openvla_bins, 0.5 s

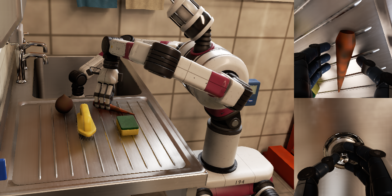R -369 112 1816, -8 91 40, 27 41 -87, 15, tips 0 -15 144, 23 9 145, 0 18 146, -23 9 145. L -165 22 1376, -14 97 21, 25 -17 95, 50, tips 0 35 143, 23 -32 147, 0 -32 146, -23 -32 146. Camera 1512, 8 -91 -41

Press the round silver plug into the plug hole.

129 123 125 128 128 128 48 128 116 131 128 132 128 128 139 129 128 132 128 139 94 89 128 128 128 168 128 129 128 128 118 128 128 118 128 128 118 128
